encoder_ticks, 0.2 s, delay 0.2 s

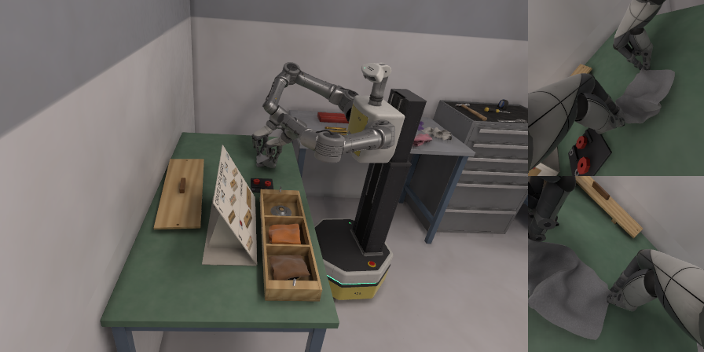R joints 99 53 -99 106 -117 52 -104, 616 -86 47, 0 0 -100, 98 22 0, 0, tips 17 41 135, 18 57 136, 7 49 68, -11 47 60. L joints 84 55 -75 114 -117 64 -121, 563 61 76, 1 0 -100, -90 43 0, 0, tips 17 -43 135, 18 -58 136, 7 -48 68, -11 -47 60. Torso joints 611. Base. Camera 828 1554 866, -13 -85 -51, -99 11 7
3178,2648,919,3255,719,2640,861,0,17,41,135,18,57,136,7,49,68,-11,47,60,3006,2678,1198,3350,717,2778,673,0,17,-43,135,18,-58,136,7,-48,68,-11,-47,60,611,0,0,2048

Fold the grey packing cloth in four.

3184,2651,921,3255,730,2642,853,0,21,72,121,24,27,121,7,49,68,-11,47,60,3005,2678,1198,3350,717,2778,673,0,21,-74,121,23,-26,120,7,-48,68,-11,-47,60,611,0,0,2048
